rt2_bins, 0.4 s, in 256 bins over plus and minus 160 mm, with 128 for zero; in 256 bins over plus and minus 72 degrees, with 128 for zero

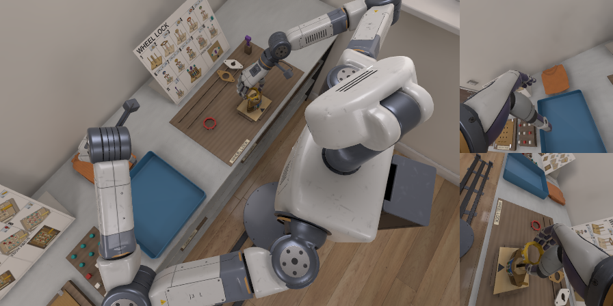R 344 -330 988, 0 0 -100, 66 75 0, 54, tips 15 12 124, 21 81 125, 4 81 125, -13 75 122, -28 77 110. L 586 145 1243, 0 0 -100, -100 0 0, 96, tips 15 12 123, 21 -106 124, 4 -106 125, -13 -107 122, -28 -104 102. Base. Camera 185 232 1880, 15 -30 -94, -93 -37 -3

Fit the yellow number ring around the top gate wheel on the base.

0 121 114 98 128 128 104 151 128 128 128 128 128 128 128 128 128 128 128 128 128 128 128 128 128 128 128 128 128 0 128 128 128 128 128 128 128 128 128 128 128 128 128 128 128 128 128 128
